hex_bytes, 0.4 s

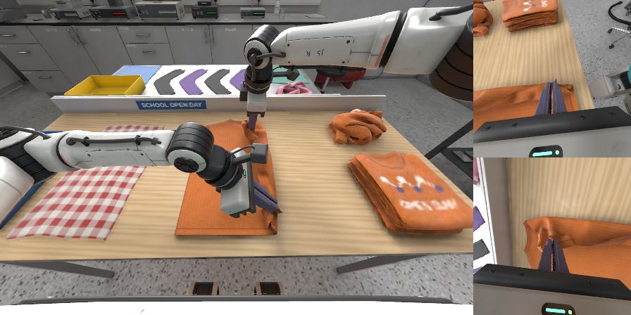R 54 342 460, 0 95 30, -5 30 -95, 4. L 89 379 174, 62 79 0, 1 0 -100, 5. Base. Head 0 49. Camera 427, 0 75 66, 100 0 0

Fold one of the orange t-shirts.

6D189298C85B7F9777F677287FF82080090D802F5E800800800800800
